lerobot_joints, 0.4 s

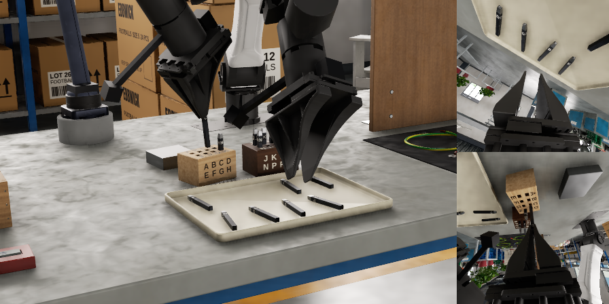R joints 44 25 80 53 63 -49, 347 48 103, -8 56 -82, -99 -15 0, 5. L joints 22 36 79 26 89 30, 558 68 57, 58 -25 -77, -2 94 -33, 25. Camera 1297 -476 330, -83 50 -26, 52 85 -3
{"right_j1.pos": 44.3, "right_j2.pos": 25.3, "right_j3.pos": 80.0, "right_j4.pos": 52.8, "right_j5.pos": 62.7, "right_j6.pos": -49.1, "right_grip.pos": 6, "left_j1.pos": 22.4, "left_j2.pos": 36.2, "left_j3.pos": 78.5, "left_j4.pos": 25.8, "left_j5.pos": 89.3, "left_j6.pos": 30.3, "left_grip.pos": 33}

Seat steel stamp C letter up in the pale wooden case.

{"right_j1.pos": 44.2, "right_j2.pos": 25.0, "right_j3.pos": 82.0, "right_j4.pos": 49.2, "right_j5.pos": 62.2, "right_j6.pos": -48.4, "right_grip.pos": 0, "left_j1.pos": 22.4, "left_j2.pos": 36.2, "left_j3.pos": 78.5, "left_j4.pos": 25.8, "left_j5.pos": 89.3, "left_j6.pos": 30.3, "left_grip.pos": 33}
